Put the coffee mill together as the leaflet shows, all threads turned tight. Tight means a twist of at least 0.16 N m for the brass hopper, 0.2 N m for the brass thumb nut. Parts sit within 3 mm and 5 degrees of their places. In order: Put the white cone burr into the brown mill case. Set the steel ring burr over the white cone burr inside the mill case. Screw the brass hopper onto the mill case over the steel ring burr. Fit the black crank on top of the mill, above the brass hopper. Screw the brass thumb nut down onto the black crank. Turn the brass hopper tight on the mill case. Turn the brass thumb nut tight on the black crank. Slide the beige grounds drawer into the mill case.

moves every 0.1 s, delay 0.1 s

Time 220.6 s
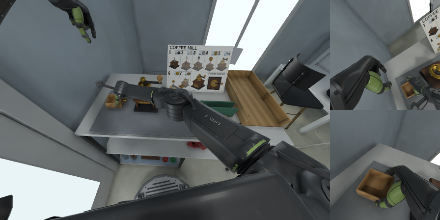C551 R427625373458591498495500600082t515500624i524597625m506597625r490540559l479540553e515566311 L427537377500600500501500400019t515477624i515429625m506456574r490460566l479461560e407522288

R502483496500500499500
R504482492500500497500r500501499l500501499
R507487483500502492500
R510494475500503488500e500496502
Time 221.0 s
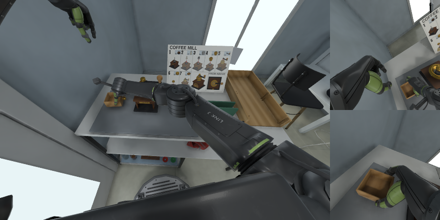C551 R428619371461592498495500600082t515500624i524597625m506597625r490541557l478541551e518561314 L427537377500600500501500400019t515477624i515429625m506456574r490460566l479461560e407522288

R511496470500504485500r499501499e497499498
R513497467500504483500
R513497465500505483500
R514497466499507484500e489500493
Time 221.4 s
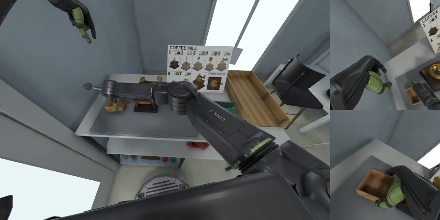C551 R433618360480598500500500600082t515500624i524597625m506597625r490542556l478542551e517560314 L427537377500600500501500400019t515477624i515429625m506456574r490460566l479461560e407523288

R515498467499510488500e491505494
R518499467499512492500e495506497
R520499468499515495500
R521500469499517498500
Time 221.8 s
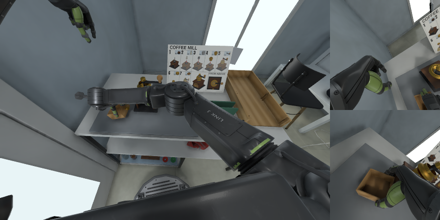C551 R440617347497600501514499599082t515500624i524597625m506597625r490542556l478542551e515560313 L427537377500600500501500400019t515477624i515429625m506456574r490460566l479461560e407522288

R521500470499518499500
R521500470499519500500
R521500470499519500500e502504500
R521501471500519500500
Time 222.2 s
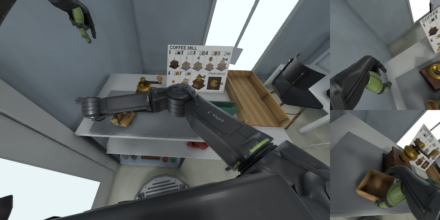C551 R449618334499600501540500592082t515500624i524597625m506597625r490542556l478542551e516563313 L427537377500600500501500400019t515477624i515429625m506456574r490460566l479461560e407522288

R520500476501519500500
R518501483501518501500e500500500
R515501492503518502500e501490502
R513501499505517503500e499490502
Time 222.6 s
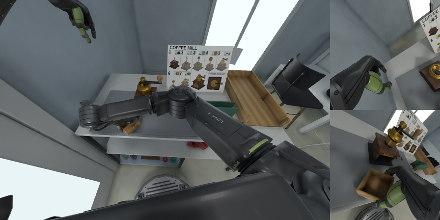C551 R458618324498600503566499576082t515500624i524597625m506597625r490542556l478542551e517563314 L427537377500600500501500400019t515477624i515429625m506456574r490460566l479461560e407522288

R511500504506517503500e499493501
R511500507507517503500e497494500
R510500508507517503500e499494500
R510501507507516503500e500497500
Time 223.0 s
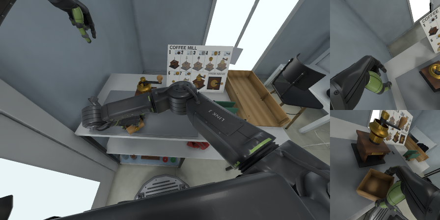C551 R462619326496599513581496558082t515500624i524597625m506597625r490542556l478542551e517560314 L427537377500600500501500400019t515477624i515429625m506456574r490460566l479461560e407522288

R510501508507516503500e500497500
R510501508508517503500e498498499
R509500508508516503500e499499499
R509500508507516504500e500499500
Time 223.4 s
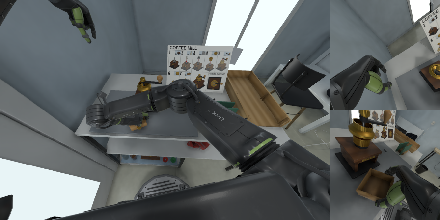C551 R466620331496597525593495536082t515500624i524597625m506597625r490542556l478542551e517559314 L427537377500600500501500400019t515477624i515429625m506456574r490460566l479461560e407522288

R510501508507517504500e500499500
R510501508507516503500e499501499
R509501507507514503500e498503499
R507500505506512503500e498502499
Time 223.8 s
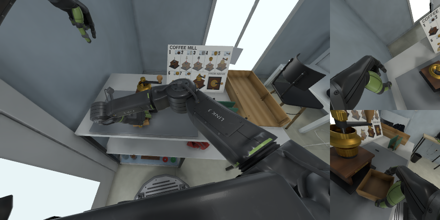C551 R469620335498593536599497512082t515500624i524597625m506597625r490542556l478542551e517559314 L427537377500600500501500400019t515477624i515429625m506456574r490460566l479461560e407522288

R506500504504509502500e500501500
R504499502502506501500e498500499
R503499501
R501498500501501500500
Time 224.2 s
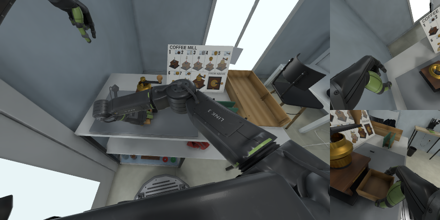C551 R472621337501591542600500497082t515500624i524597625m506597625r490542556l478542551e517559314 L427537377500600499501499400019t515477624i515429625m506456574r490460566l479461560e407522288

hold
hold
hold
R502499500500498500500
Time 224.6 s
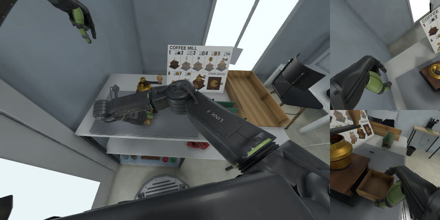C551 R472621338502591542600500496082t515500624i524597625m506597625r490542556l478542551e517560314 L427537377500600500501500400019t515477624i515429625m506456574r490460566l479461560e407523288

R502500502499496500500
R503501504498495500500e504505502
R503501504498494500500e507505503
R503500504499495500500e504505502
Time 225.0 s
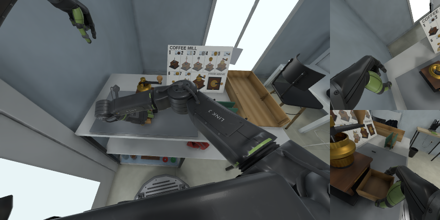C551 R472622339499592540600500504082t515500624i524597625m506597625r490542556l478542551e519561315 L427537377500600500501500400019t515477624i515429625m506456574r490460566l479461560e407523288

R502499504e503501501
R502499503e500501500
R502499504e500502500
R502499504e499505499
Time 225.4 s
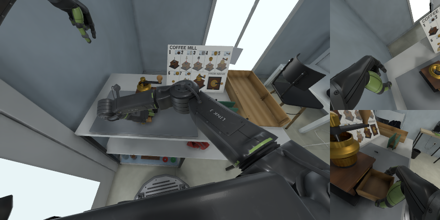C551 R472622341498592540600500506082t515500624i524597625m506597625r490542556l478542551e520561315 L427537377500600500501500400019t515477624i515429625m506456574r490460566l479461560e407522288

R504499503500502500500e499505499
R504498503500504500500e498501499
R501499503500504500500
R499499502501504500500
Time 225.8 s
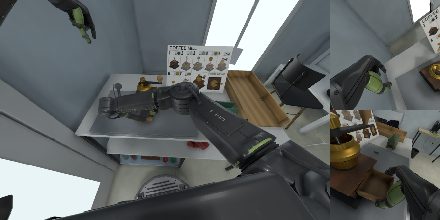C551 R473622343499592540600500502082t514500624i524596625m506597625r490542556l478542551e520562315 L427537377500600500501500400019t515477624i515429625m506456574r490460566l479461560e407522288

R499498502500504500500
R499499502500504500500
R500499502
R500499502
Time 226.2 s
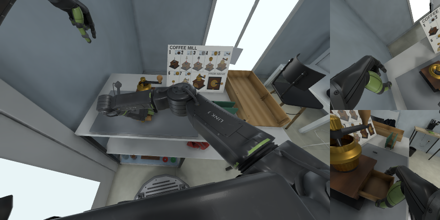C551 R472622344502592540600500497082t514500624i524596625m506597625r490542556l478542551e517562314 L427537377500600500501500400019t515477624i515429625m506456574r490460566l479461560e407522288

R500498502500501500500
R500498501
R500499500500501500500
hold
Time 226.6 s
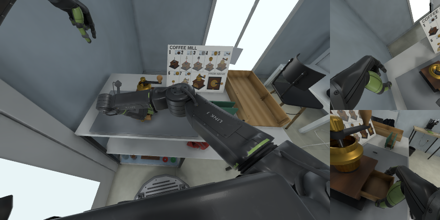C551 R472622345502592540600500496082t514500624i524596625m506597625r490542556l478542551e516562313 L427537377500600500501500400019t515477624i515429625m506456574r490460566l479461560e407522288

hold
hold
R502499504
R502499509501500500500
R501498511502500500500
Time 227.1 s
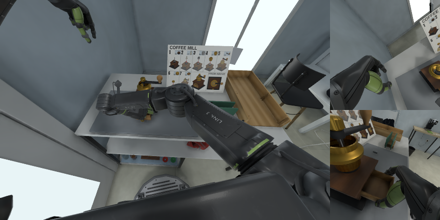C551 R472622346502592540600500495082t514500624i524596625m506597625r490542556l478542551e516562313 L427537377500600500501500400019t515477624i515429625m506456574r490460566l479461560e407522288

R501498511
R501499510501500500500
R501499507t501515500i500492501m499493500r500501500e497504497
R501499503501499500500t500505500i500497500m500498500
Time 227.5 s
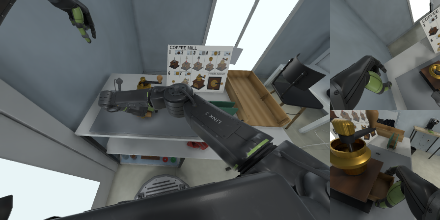C551 R472622351503591542600500495082t514500624i524597625m506597625r490542556l478542551e515562312 L427537377500600500501500400019t515477624i515429625m506456574r490460566l479461560e407522288

Rt500499500i500501500m500501500r500499500
Rt500497500i500503500m500503500r500499500
Rt500496500i500505500m500505500
Rt501489498i500508499m500508500r500500503l500499501
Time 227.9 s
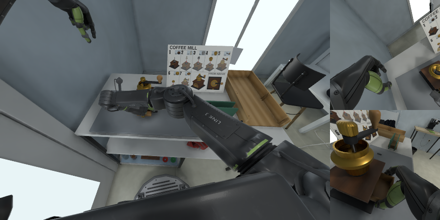C551 R472622352502591542600500496086t514497624i524598625m506599625r490542556l478542551e515563312 L427537377500600500501500400019t515477624i515429625m506456574r490460566l479461560e407522288

Rt501491499r500499504l501498505
Rr500499507l500499504
Rt500499500
Ri500499500r500500504l500500502
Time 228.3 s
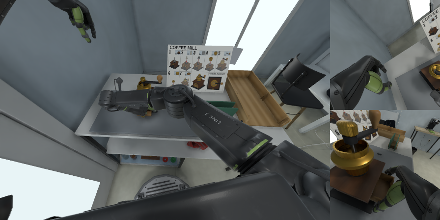C551 R472622352502591542600500496096t515487623i524607624m506606625r490541561l478540555e515563312 L427537377500600500501500400019t515477624i515429625m506456574r490460566l479461560e407522288

Rl500500503
Rr500500502l500500502
Rl500500502
Rl501500501
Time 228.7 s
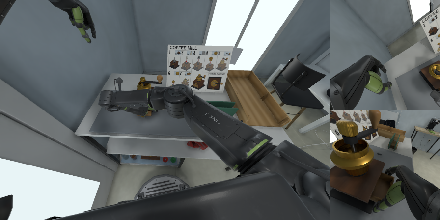C551 R472622352502591542600500496096t515487623i524605624m506606625r490540566l478540558e515563312 L427537377500600500501500400019t515477624i515429625m506456574r490460566l479461560e407522288

R501499498
R501500490l501499501
R502502481
R505503474e507500504
R511502471e510496507
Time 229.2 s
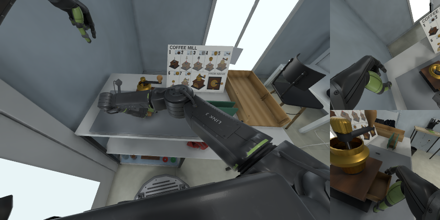C551 R472622348502591542600500496096t515487623i524605624m506606625r490540566l479539559e516563312 L427537377500600500501500400019t515477624i515429625m506456574r490460566l479461560e407522288

R521501474e517492511
R528500479e522491513
R528499485e522493512
R523499492e519494509
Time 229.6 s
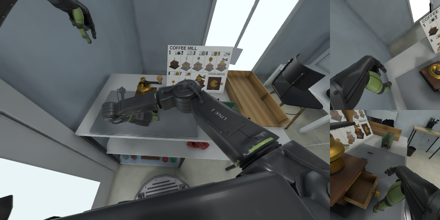C551 R479624337502590543600500496096t515487623i524605624m506606625r490540566l479539560e523561317 L427537377500600500501500400019t515477624i515429625m506456574r490460566l479461560e407523288

R514499502e512497505
R507499511500501500500e507502502
R503499516e505504501
R503499518e503505500
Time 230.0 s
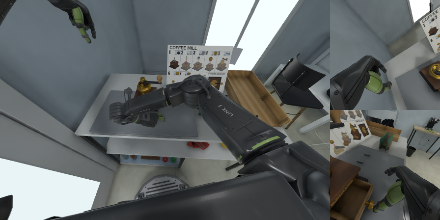C551 R486624338502590543600500495096t515487623i524605624m506606625r490540566l479539560e529560320 L427537377500600500501500400019t515477624i515429625m506456574r490460566l479461560e407522288

R503499519e502505500
R502499518e502506499
R502499516
R502498513
